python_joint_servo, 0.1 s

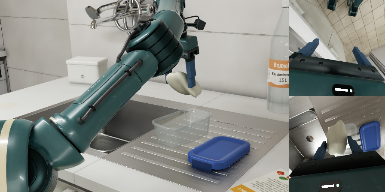R joints -32 131 26 53 -61 94 37, 474 -566 145, 8 -11 -99, -78 -62 1, 66. L joints 116 6 -71 84 -64 113 -92, 351 -33 180, 0 0 -100, 0 100 0, 110. Torso joints 261. Camera -537 -361 415, 95 -10 -29, -12 -99 -4
right.servo_j([-0.558, 2.279, 0.451, 0.932, -1.061, 1.640, 0.653])
right.gripper.move(0.066)
left.servo_j([2.031, 0.099, -1.231, 1.466, -1.117, 1.965, -1.600])
left.gripper.move(0.110)
torso.move(0.261)

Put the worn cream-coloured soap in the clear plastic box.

right.servo_j([-0.547, 2.273, 0.456, 0.954, -1.038, 1.668, 0.654])
right.gripper.move(0.058)
